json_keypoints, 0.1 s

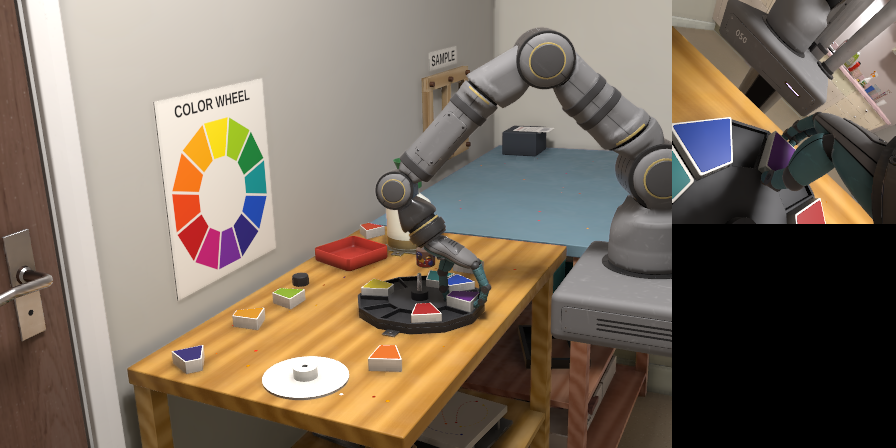R 332 155 31, 0 -5 -100, -100 2 0, 43, tips 13 12 105, 18 67 105, 3 68 105. Base. Camera -123 1344 552, 48 -83 -29, -87 -49 -6
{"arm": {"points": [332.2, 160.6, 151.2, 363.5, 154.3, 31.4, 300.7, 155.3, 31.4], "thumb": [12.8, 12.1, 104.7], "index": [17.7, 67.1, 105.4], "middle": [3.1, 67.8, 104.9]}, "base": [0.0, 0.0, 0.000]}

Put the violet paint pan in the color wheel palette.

{"arm": {"points": [332.5, 161.2, 149.9, 357.8, 154.4, 30.2, 308.3, 155.3, 29.9], "thumb": [12.8, 11.1, 104.6], "index": [17.7, 68.1, 105.4], "middle": [3.1, 68.8, 104.9]}, "base": [0.1, -0.1, 0.000]}
